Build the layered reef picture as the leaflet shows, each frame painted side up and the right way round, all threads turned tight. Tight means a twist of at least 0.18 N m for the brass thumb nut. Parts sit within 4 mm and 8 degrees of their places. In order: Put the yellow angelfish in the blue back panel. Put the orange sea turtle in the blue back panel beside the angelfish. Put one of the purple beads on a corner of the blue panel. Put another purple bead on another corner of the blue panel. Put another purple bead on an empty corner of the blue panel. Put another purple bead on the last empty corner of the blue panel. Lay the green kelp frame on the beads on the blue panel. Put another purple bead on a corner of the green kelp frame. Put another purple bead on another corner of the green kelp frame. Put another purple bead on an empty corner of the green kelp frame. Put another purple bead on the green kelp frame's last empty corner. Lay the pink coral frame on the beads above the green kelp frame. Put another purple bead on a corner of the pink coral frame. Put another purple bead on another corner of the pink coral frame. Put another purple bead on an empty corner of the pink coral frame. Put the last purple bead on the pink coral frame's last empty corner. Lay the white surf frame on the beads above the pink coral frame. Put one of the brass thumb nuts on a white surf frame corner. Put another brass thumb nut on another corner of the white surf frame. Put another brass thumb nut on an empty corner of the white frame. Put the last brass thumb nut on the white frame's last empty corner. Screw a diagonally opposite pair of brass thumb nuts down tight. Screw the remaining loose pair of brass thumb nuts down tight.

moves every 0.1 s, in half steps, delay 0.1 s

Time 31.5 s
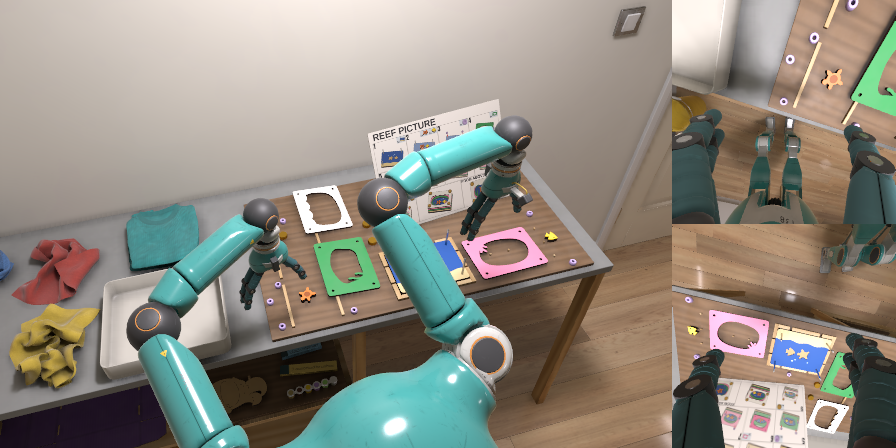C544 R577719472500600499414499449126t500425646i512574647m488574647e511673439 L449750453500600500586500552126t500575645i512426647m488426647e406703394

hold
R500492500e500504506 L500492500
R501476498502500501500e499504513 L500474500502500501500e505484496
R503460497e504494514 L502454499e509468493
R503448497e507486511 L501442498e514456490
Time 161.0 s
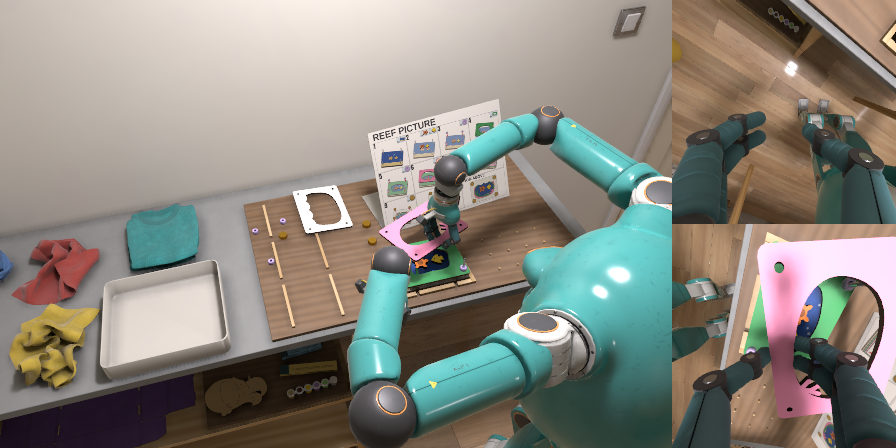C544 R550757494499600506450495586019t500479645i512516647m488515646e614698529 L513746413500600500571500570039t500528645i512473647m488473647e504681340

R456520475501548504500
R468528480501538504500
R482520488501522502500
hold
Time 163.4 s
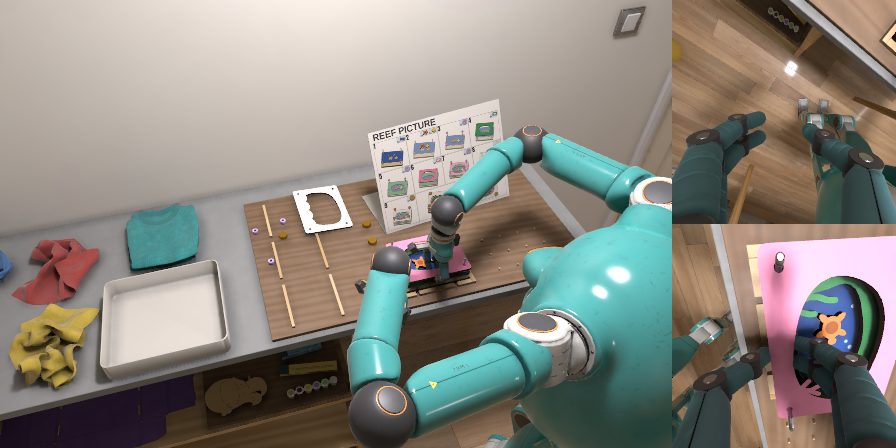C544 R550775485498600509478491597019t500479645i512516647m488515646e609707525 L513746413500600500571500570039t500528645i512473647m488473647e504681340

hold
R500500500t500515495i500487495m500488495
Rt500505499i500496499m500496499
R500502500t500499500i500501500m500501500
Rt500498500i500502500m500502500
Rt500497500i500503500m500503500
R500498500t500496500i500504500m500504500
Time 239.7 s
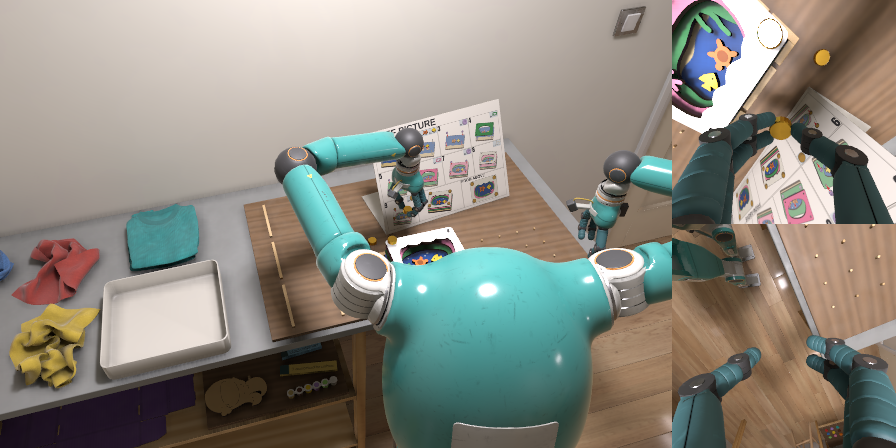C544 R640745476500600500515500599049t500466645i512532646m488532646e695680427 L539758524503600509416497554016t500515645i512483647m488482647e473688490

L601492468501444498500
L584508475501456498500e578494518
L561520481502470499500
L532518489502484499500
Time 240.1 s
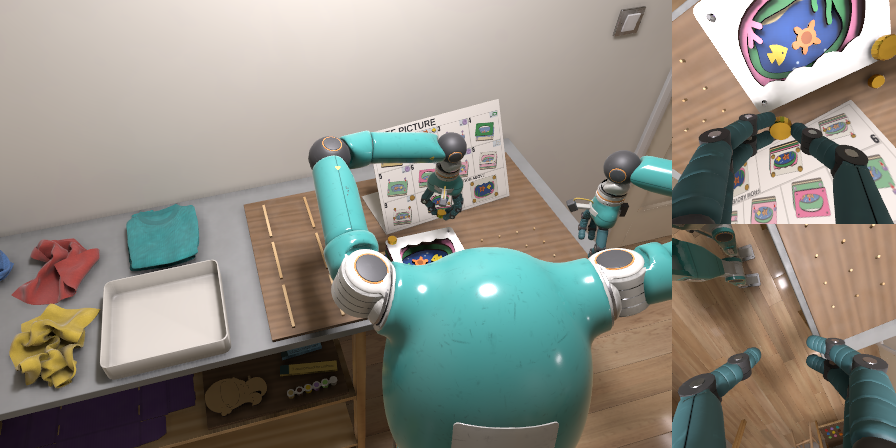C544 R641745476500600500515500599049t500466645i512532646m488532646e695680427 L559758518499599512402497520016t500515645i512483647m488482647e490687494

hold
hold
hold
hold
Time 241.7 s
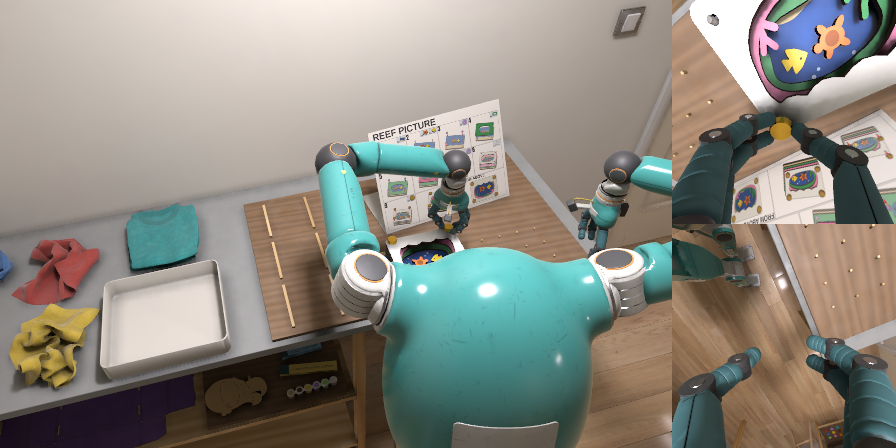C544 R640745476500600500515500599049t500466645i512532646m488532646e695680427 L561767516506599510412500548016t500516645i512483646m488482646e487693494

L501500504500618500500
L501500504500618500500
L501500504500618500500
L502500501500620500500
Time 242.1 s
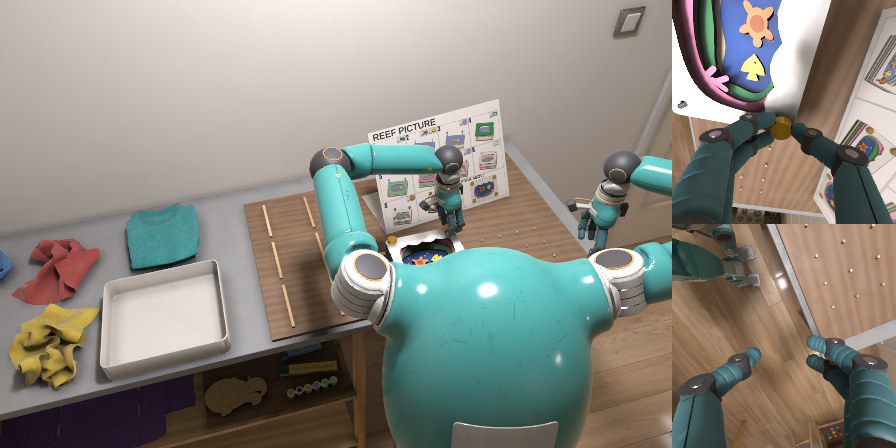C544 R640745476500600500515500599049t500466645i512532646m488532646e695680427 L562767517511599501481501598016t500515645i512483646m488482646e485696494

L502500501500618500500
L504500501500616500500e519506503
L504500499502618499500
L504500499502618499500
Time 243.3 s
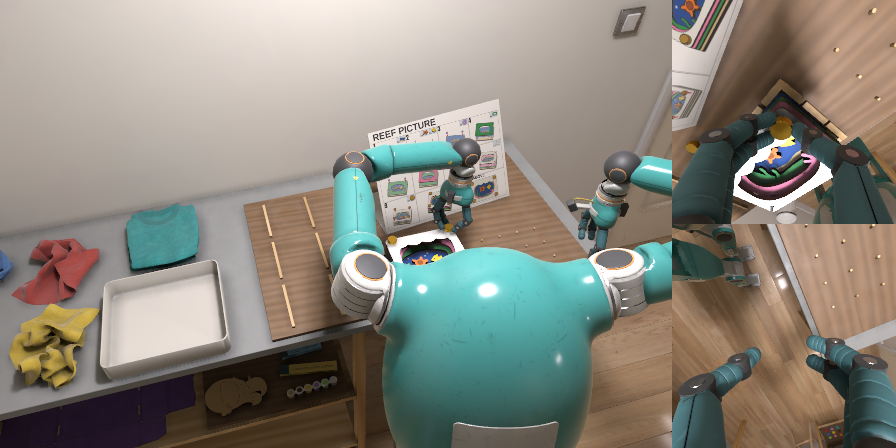C544 R640745476500600500515500599049t500466645i512532646m488532646e695680427 L563767516491599493564500423016t500516645i512483646m488483646e499700496

L497502497502616499500
L495500497500616500500
L495502497500618500500e489488499
L496502499500618500500
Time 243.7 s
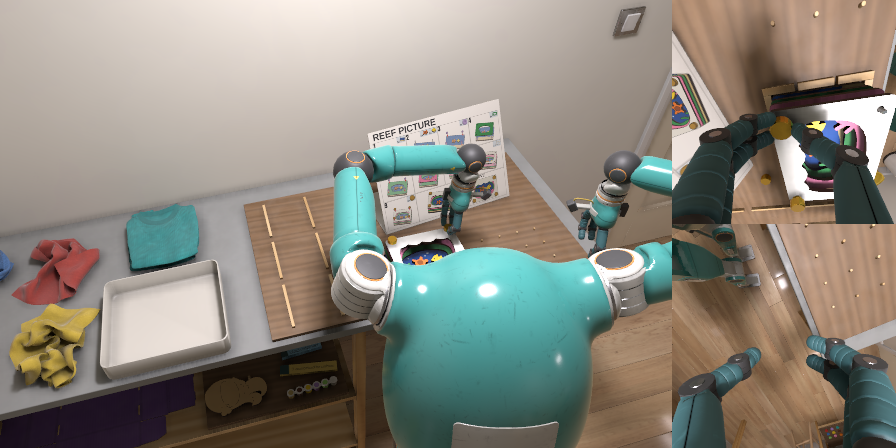C544 R641745476500600500515500599049t500466645i512532646m488532646e695680427 L562767515489599503481501402016t500516645i512483646m488483646e498699495

L494502500500616500500
L494502502500616500500
L496502501500608500500
L496500501500568500500
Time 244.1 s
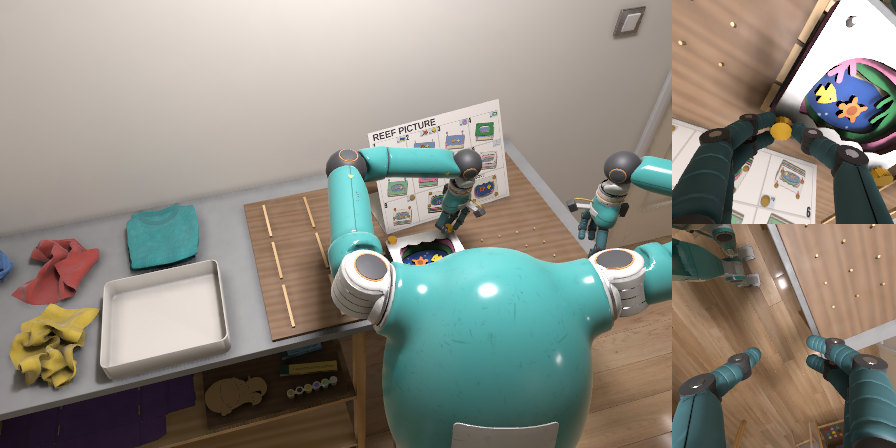C544 R640745476500600500515500599049t500466645i512532646m488532646e695680427 L562767516495599510414501449016t500516645i512483647m488482646e493698495

L498500501500524500500
hold
hold
Lt500491497i500508498m500508498
Lt500497499i500503499m500503499
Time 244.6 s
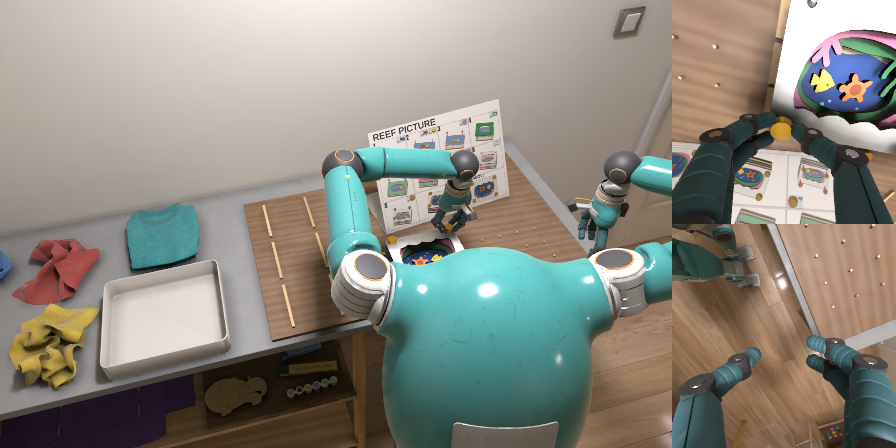C544 R640745476500600500515500599049t500466645i512532646m488532646e695680427 L562767516496599511409501459018t500517646i512482647m488481647e492698495

Lt500501500i500499500m500499500
Lt500502500i500498500m500498500
Lt500503500i500497500m500497500
L500496500t500504500i500496500m500496500
L500480500
L495464497500494500500t500504500m500499500
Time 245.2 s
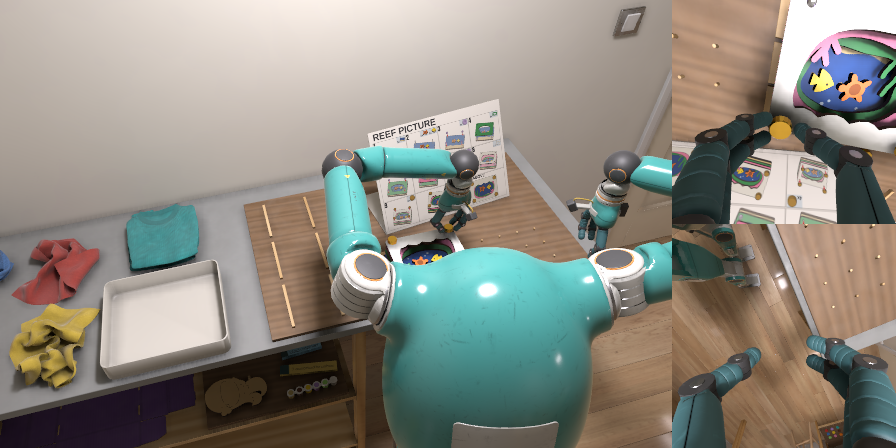C544 R640745476500600500515500599049t500466645i512532646m488532646e695680427 L561765516496599511409501459026t500521646i512478647m488477647e492697495

L467454486499476498500m500501500
L437450474500456494500m500501500
L415460461500440492500
L405478456498432492500
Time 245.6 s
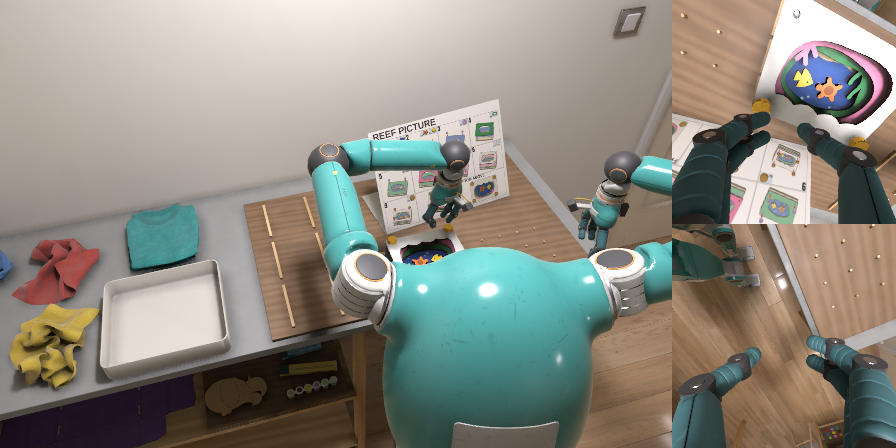C544 R640745476500600500515500599049t500466645i512532646m488532646e695680427 L550756510497599510425504434028t500523646i512477647m488478647e479691492

L405486458496428493500
L408488461496424493500e409482456
L410488460496422495500
L413488462496424495500
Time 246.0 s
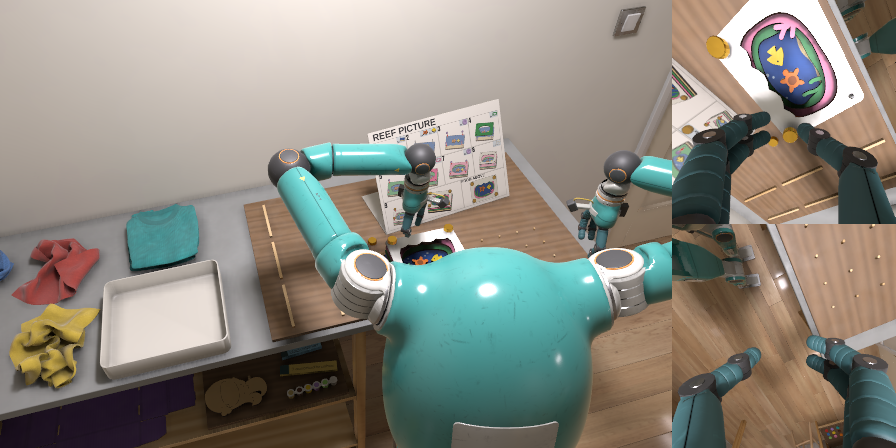C544 R640745476500600500515500599049t500466645i512532646m488532646e695680427 L530753501498600507472506404028t500523646i512477647m488478647e458688482

L415490461496424495500
L415490461496424495500
L412490460495424497500
L410488460495426497500e430476411
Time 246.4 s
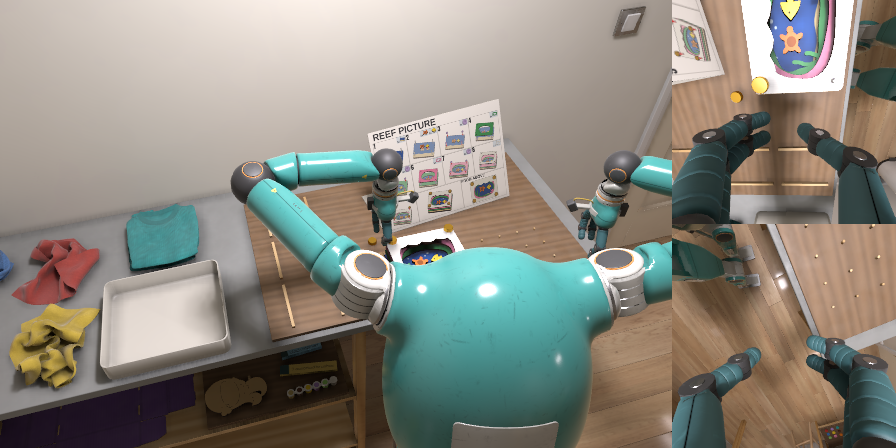C544 R640745476500600500515500599049t500466645i512532646m488532646e695680427 L511750492499600504529504404028t500523646i512477647m488478647e441685467

L405488458495426497500
L403488456495430497500
L403488456496438499500
L415488463498450499500
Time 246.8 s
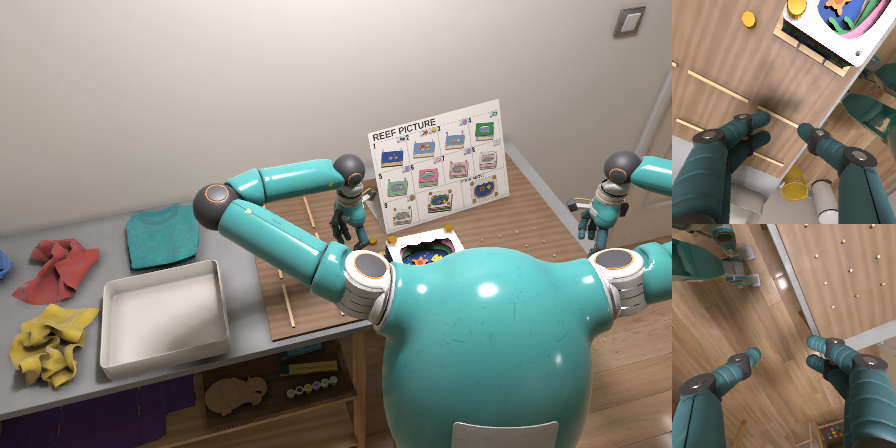C544 R640745476500600500515500599049t500466645i512532646m488532646e695680427 L490748483500600501573500431028t500523646i512477647m488478647e427680443

L450494476498472501500
L485498492498492501500
hold
hold
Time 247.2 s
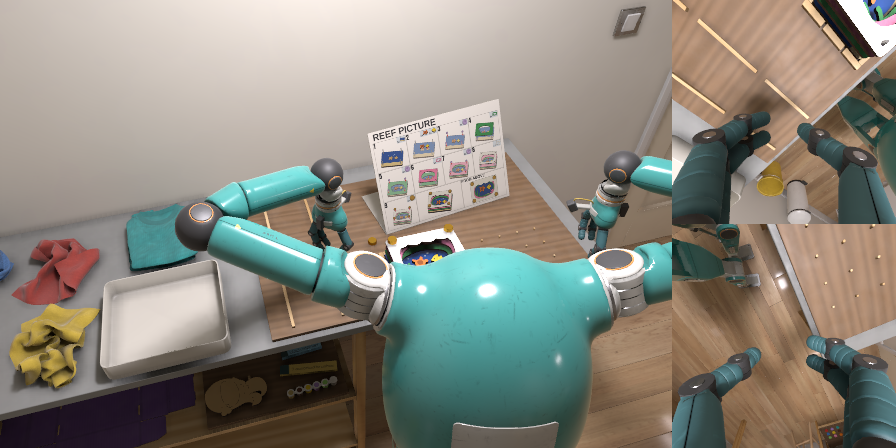C544 R641745476500600500515500599049t500466645i512532646m488532646e695680427 L483747479500600500581499441028t500523646i512477647m488478647e425679434

B500499501
B500497506
B500493516
L501500502 B500488527
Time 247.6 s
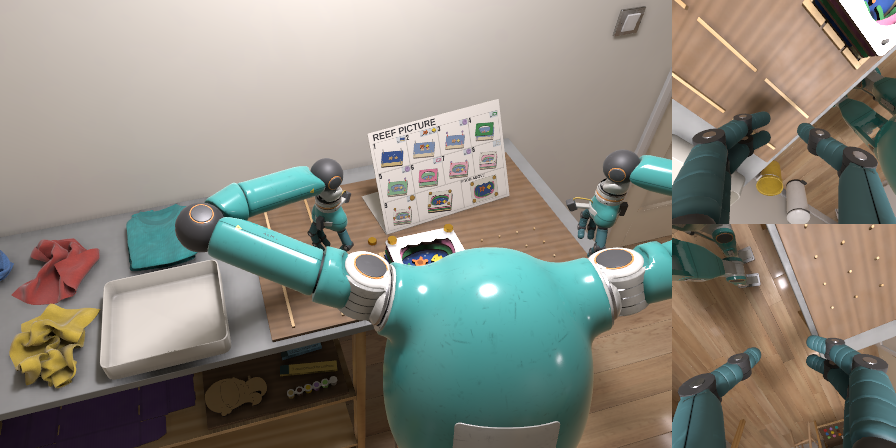C544 R640745478500600500512500599049t500466645i512532646m488532646e696680430 L483747478500600500582499443028t500523646i512477647m488478647e426679431

B501484539
B501479549
B501475557
B502473564
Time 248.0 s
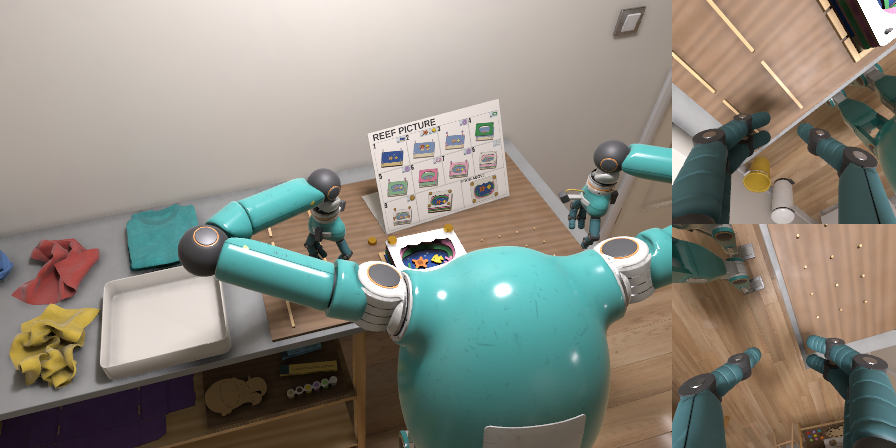C544 R637745489500600500498500600049t500466645i512532646m488532646e699680449 L482747467500600500589500455028t500523646i512477647m488478647e432679413

B503470571
B503468574
B502467578
B502467579
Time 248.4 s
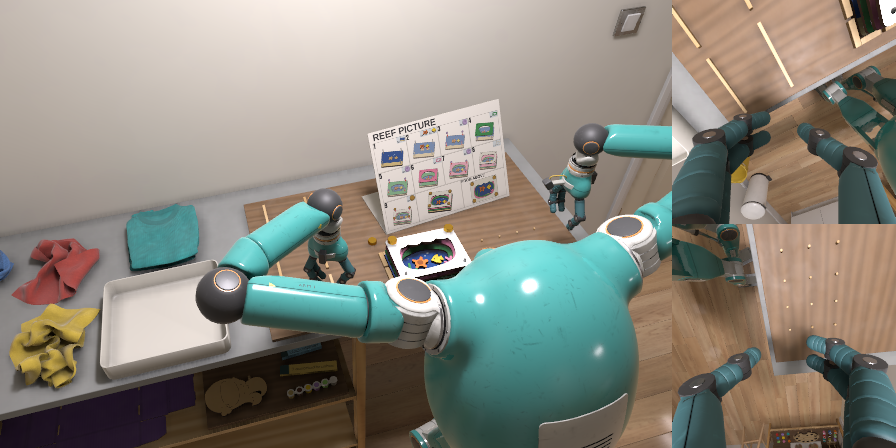C544 R630745506500600500476500597049t500466645i512532646m488532646e699680481 L483747450500600500597500476028t500523646i512477647m488478647e447679386

B503467578
B503468574
B502470570
B502473563
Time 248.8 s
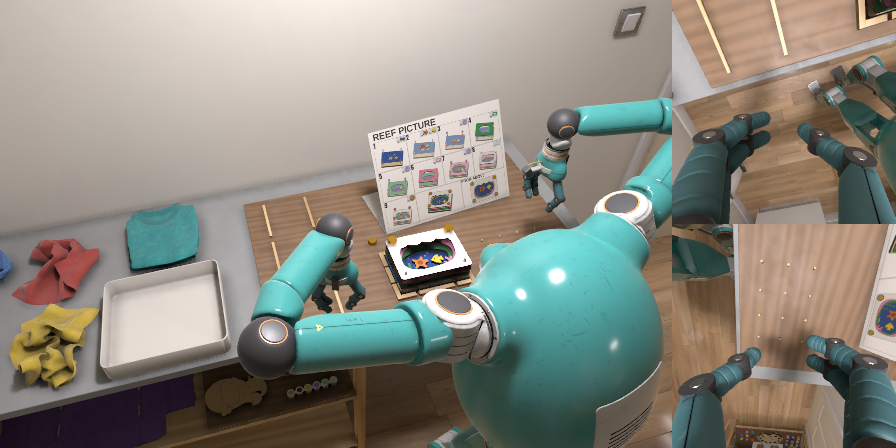C544 R619745521500600500455500589049t500466645i512532646m488532646e692680512 L489747433500600500600500498028t500523646i512477647m488478647e467679362

L499500498 B502476556
B501480548
B501484538
B500489527
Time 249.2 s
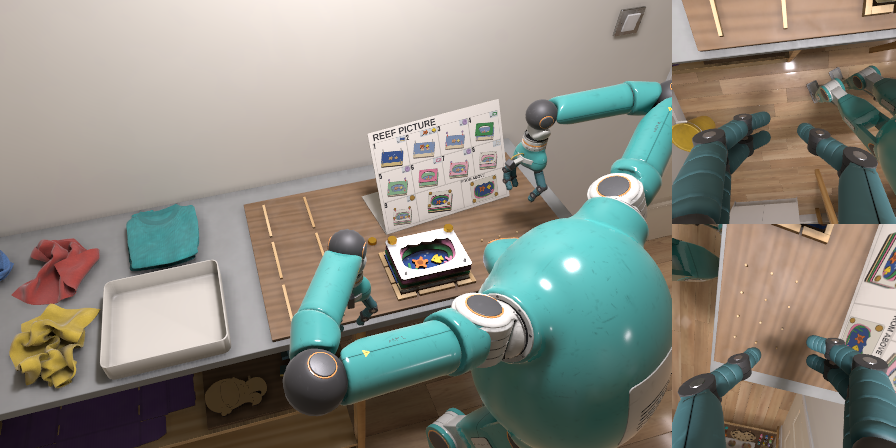C544 R610745529500600500442500582049t500466645i512532646m488532646e684680531 L494747423500600500599500513028t500523646i512477647m488478647e483679350

B500494515
hold
hold
hold
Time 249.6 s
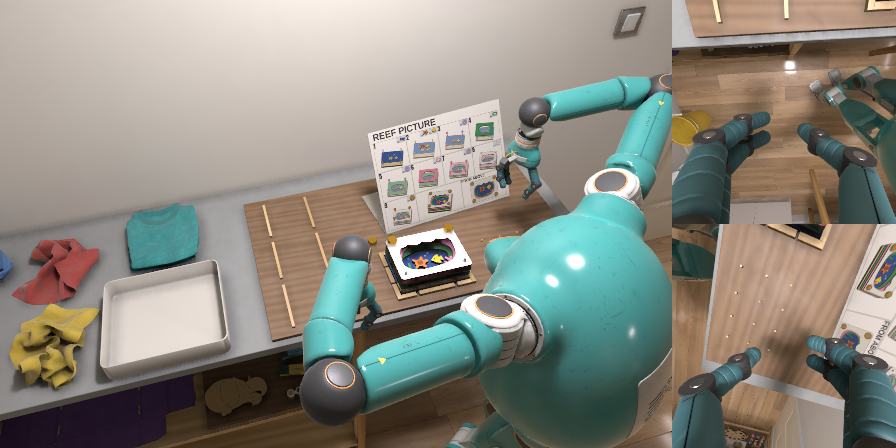C544 R608745530500600500440500580049t500466645i512532646m488532646e682680534 L495747421500600500599500516028t500523646i512477647m488478647e486679348

hold
hold
R509504516500494500500
R518506535500488500500
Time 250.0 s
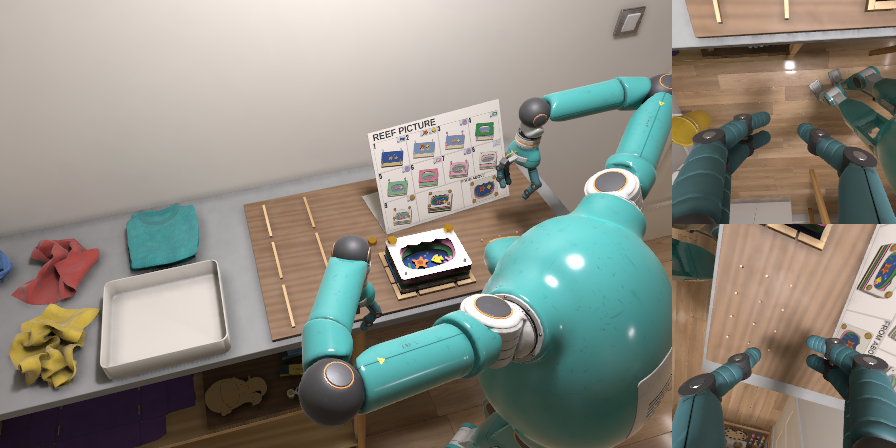C544 R609745532500600500439500579049t500466645i512532646m488532646e683680533 L495747421500600500599500516028t500523646i512477647m488478647e486679348

R530512556500478500500
R539516572501468502500
R544518585499460502500
R548516591501454502500
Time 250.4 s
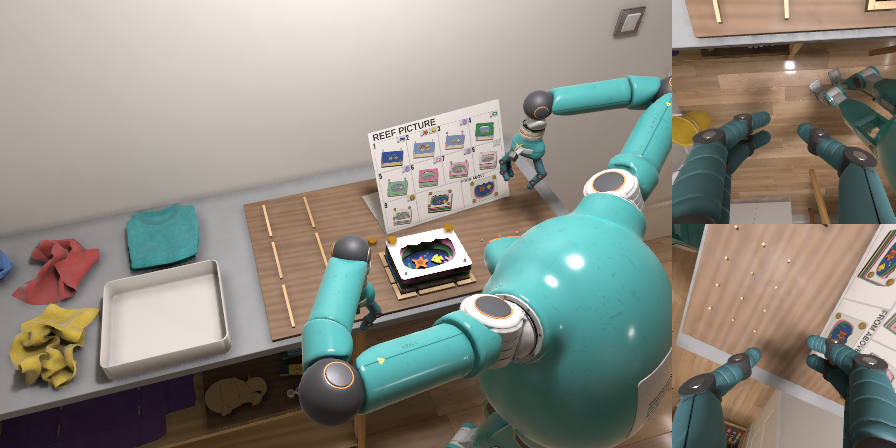C544 R617748546500600500423500563049t500466645i512532646m488532646e688678529 L495747421500600500599500516028t500523646i512477647m488478647e486679348

R548518593501448502500
R548518591501444502500
R548518591501442502500
R548518593502440501500
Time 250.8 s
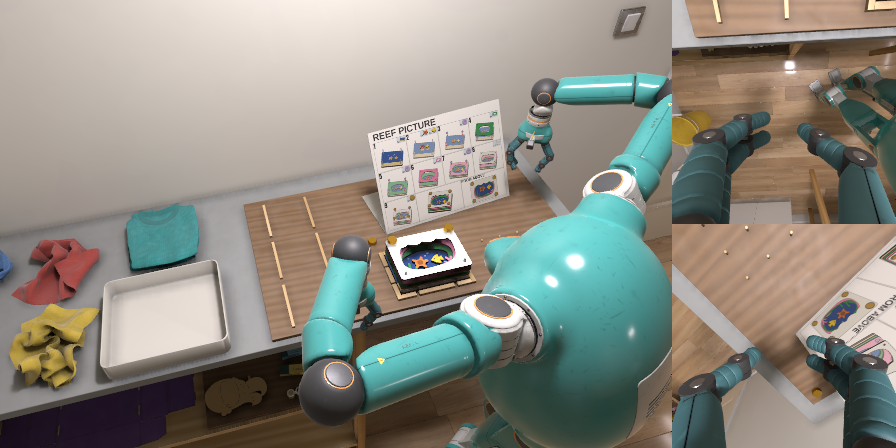C544 R628752566499600498404500528049t500466645i512532646m488532646e689678528 L495747421500600500599500516028t500523646i512477647m488478647e486679348

R548520593502438501500
R546520593502438501500
R538524593502440501500
R528528594502442501500
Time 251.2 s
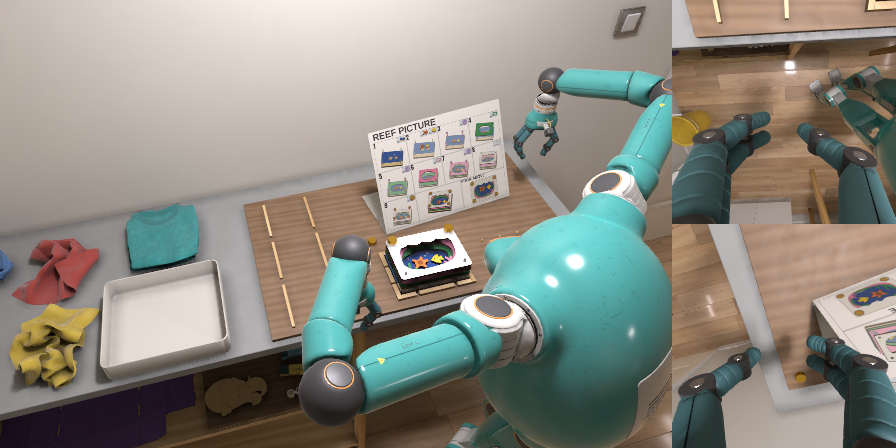C544 R638756586499600498401499483049t500466645i512532646m488532646e685683533 L495747421500600500599500516028t500523646i512477647m488478647e486679348

R507536593502444501500
R486542591502448501500e433546551
R462550581502452501500
R446554569502454501500
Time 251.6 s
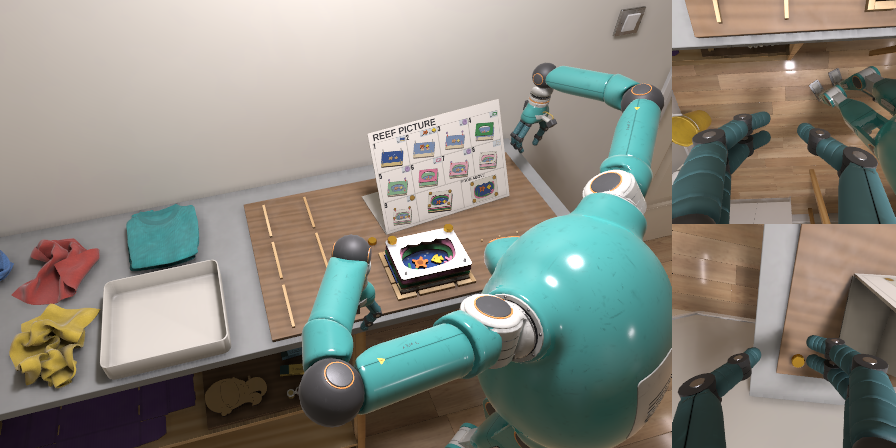C544 R636765606498600498415497447049t500466645i512532646m488532646e672693543 L495747421500600500599500516028t500523646i512477647m488478647e486679348

R452558551502464501500
R465554532502474501500
R483534515
R495512504502496499500
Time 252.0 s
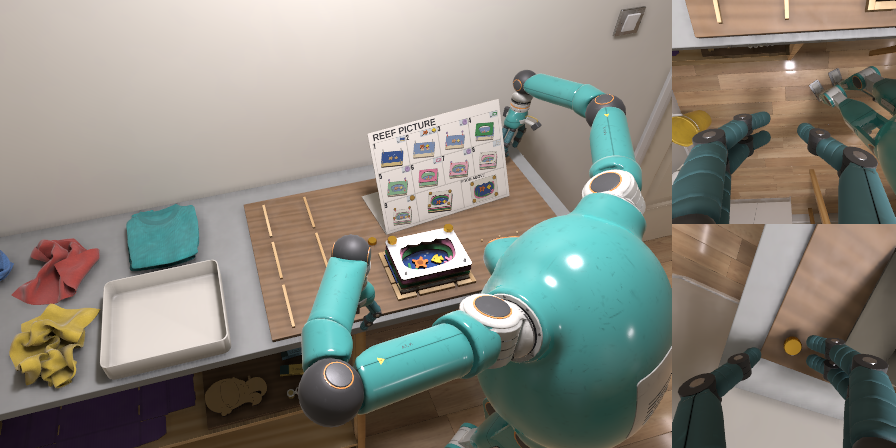C544 R629776613498600497427497432049t500466645i512532646m488532646e659703548 L495747421500600500599500516028t500523646i512477647m488478647e486679348

hold
hold
R494514500t500504500i500496500m500496500
R487528499t500505500i500495500m500495500
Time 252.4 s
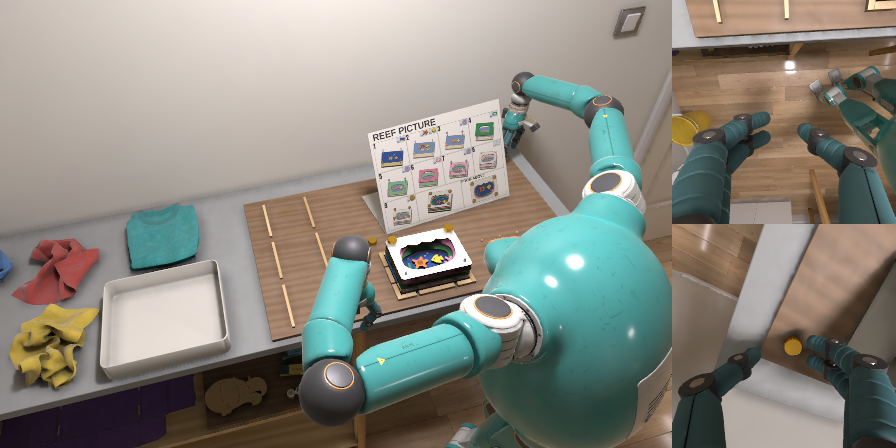C544 R629777614498600498427497431048t500467645i512531646m488532646e659703548 L495747421500600500599500516028t500523646i512477647m488478647e486679348

R485532498t500505500
R487528497t500505500i500495500m500495500
R495520497t500505500i500495500m500495500
R499510498t500505500i500495500
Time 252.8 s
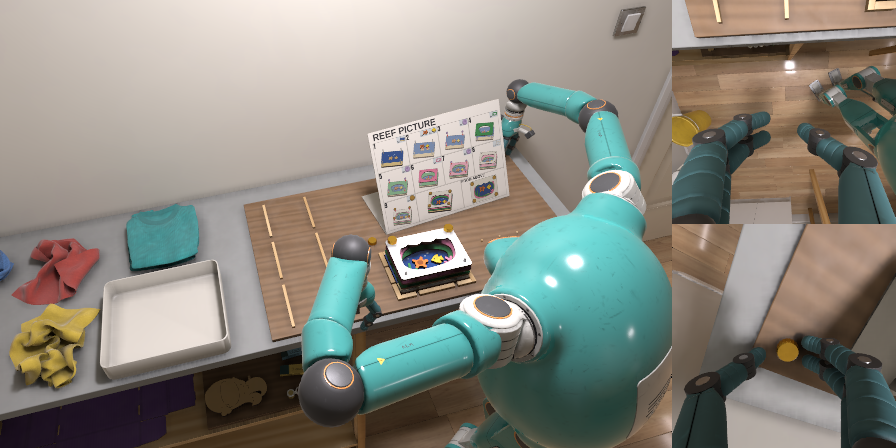C544 R626783613498600498427497431035t500474645i512525646m488525646e657706549 L495747421500600500599500516028t500523646i512477647m488478647e486679348

R500504500t500505500i500495500m500496500
Rt500505500i500495500m500496500
Rt500505500i500495500m500496500
Rt500505500i500495500m500496500
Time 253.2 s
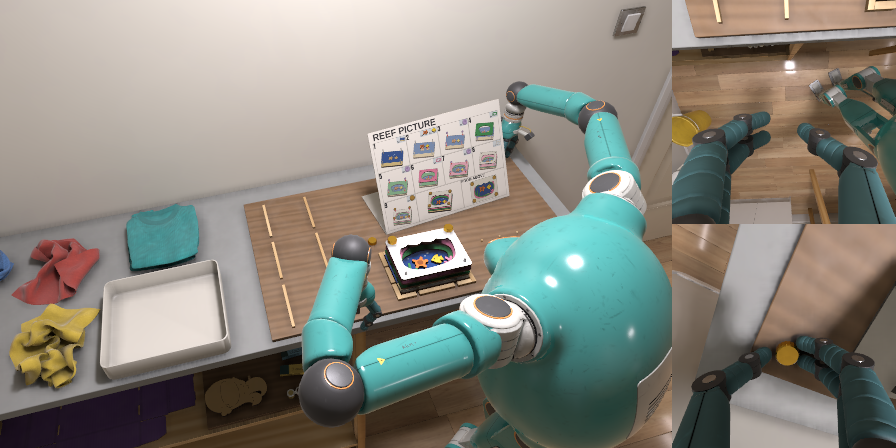C544 R626783613498600498427497431024t500480645i512520646m488521646e657707549 L495747421500600500599500516028t500523646i512477647m488478647e486679348

Rt500505500i500495500m500496500
Rt500505500i500495500m500496500
Rt500502499i500498499m500499499
Rt500506497i500495498m500495498
Rt500511495i500492496m500492497
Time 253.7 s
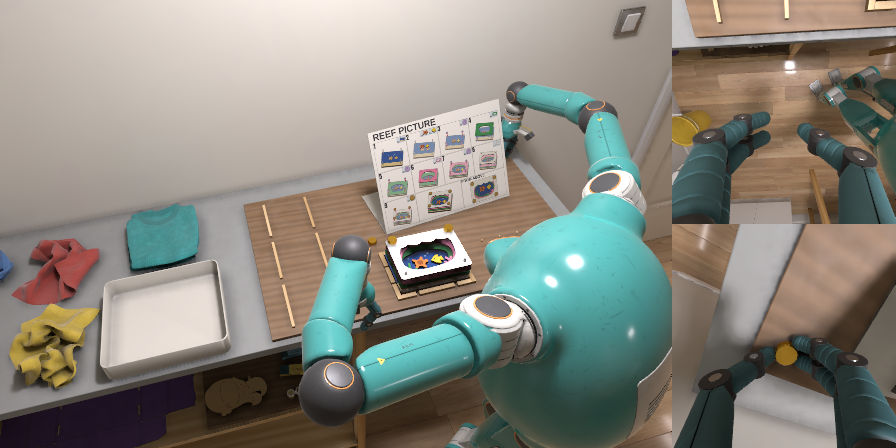C544 R626783613498600498427497431019t500482646i512517647m488519646e657707549 L495747421500600500599500516028t500523646i512477647m488478647e486679348

Rt500513495i500491497m500491497
R500496500i500491497m500491497
R500480500500498500500
R503462497500494500500m500490497
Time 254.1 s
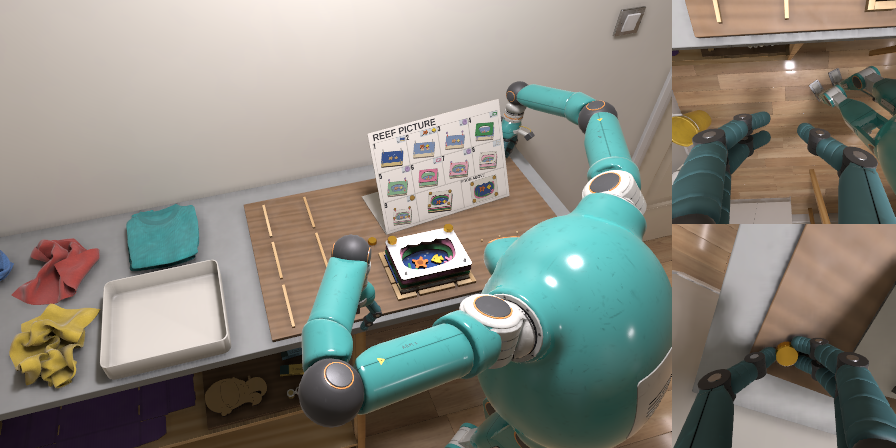C544 R626783613498600498427497431016t500484645i512516646m488518646e658706549 L495747421500600500599500516028t500523646i512477647m488478647e486679348

R520446482500482500500
R538438465502470501500
R554444446502460501500
R558454430500454500500
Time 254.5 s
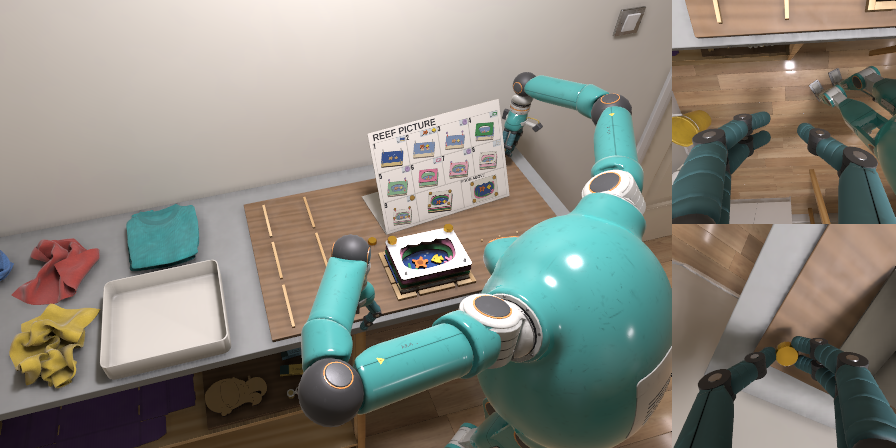C544 R632771608498600499440499420016t500484645i512516646m488518646e671696544 L495747421500600500599500516028t500523646i512477647m488478647e486679348

R535464416498448501500
R509470404498444501500
R482478403500440500500
R461484405501438502500
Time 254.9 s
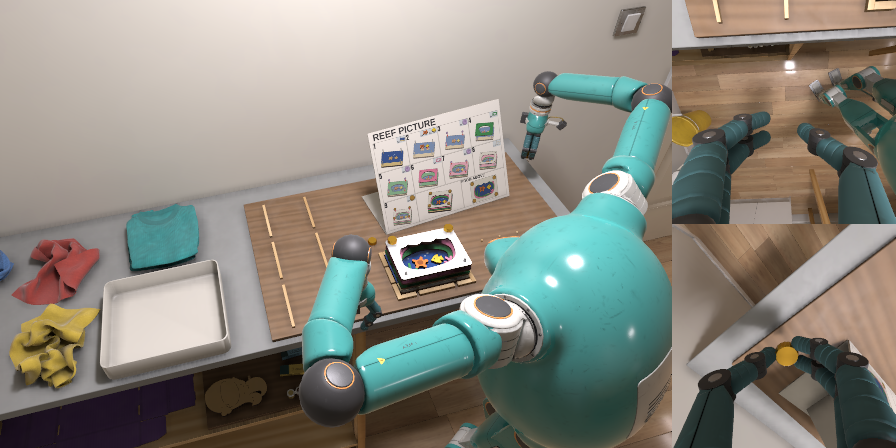C544 R637763589499600499476499403016t500484645i512516646m488518646e684685534 L495747421500600500599500516028t500523646i512477647m488478647e486679348

R448490409501436502500
R444490410498434501500
R442492410498432501500
R443492412500432500500
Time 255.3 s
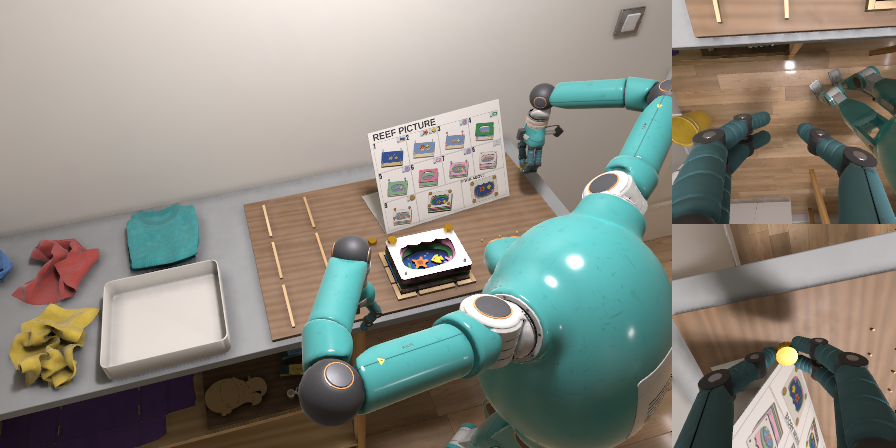C544 R626761569500600500525500403016t500484645i512516646m488518646e686682531 L495747421500600500599500516028t500523646i512477647m488478647e486679348

R443490412500432500500
R443490412500430500500
R443492412500430500500e473508522
R443492412498430501500
